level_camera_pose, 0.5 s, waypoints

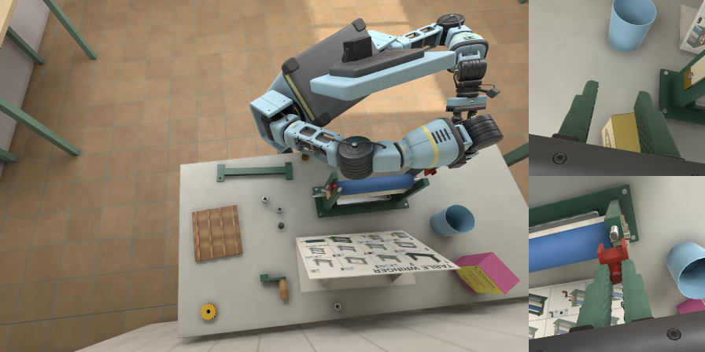R 541 792 354, 0 100 1, 99 0 11, 11. L 709 836 511, 8 64 -76, -99 0 -11, 36. Base. Camera 1962, -2 93 38, 100 2 0
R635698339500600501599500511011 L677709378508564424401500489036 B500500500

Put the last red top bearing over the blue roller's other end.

R636703339500600500599500511008
